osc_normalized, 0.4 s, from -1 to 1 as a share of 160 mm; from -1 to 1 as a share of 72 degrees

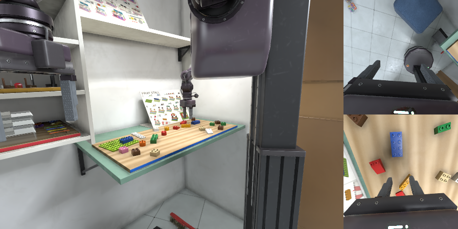R 212 -597 81, 0 1 -100, -79 62 0, 46. L 347 350 259, 0 0 -100, 0 -100 0, 110. Base. Camera 100 560 308, 19 -97 -17, -98 -19 -4

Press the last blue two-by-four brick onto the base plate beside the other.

[-0.293, -0.398, -0.074, 0.001, 0.000, -0.023, 0.17, -0.001, -0.002, 0.001, 0.000, 0.000, 0.000, -1.00, 0.000, 0.000, 0.000]
